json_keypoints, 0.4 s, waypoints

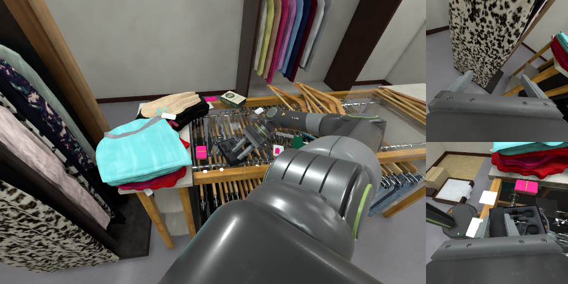R 332 -536 49, 35 66 -66, 88 -47 0, 33. L 550 286 30, 76 -43 -49, -31 -90 32, 110. Camera 103 -66 634, 43 -56 -71, -79 -61 0
{"right": {"points": [289.1, -615.4, 128.1, 308.3, -523.5, 48.9, 354.9, -548.2, 49.0]}, "left": {"points": [459.0, 337.7, 89.3, 529.8, 227.6, 50.7, 569.6, 344.3, 9.6]}}

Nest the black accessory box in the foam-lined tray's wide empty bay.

{"right": {"points": [288.5, -615.7, 127.3, 301.5, -519.8, 48.6, 361.4, -551.7, 48.9]}, "left": {"points": [458.9, 337.4, 89.3, 529.7, 227.3, 50.8, 569.6, 344.0, 9.7]}}
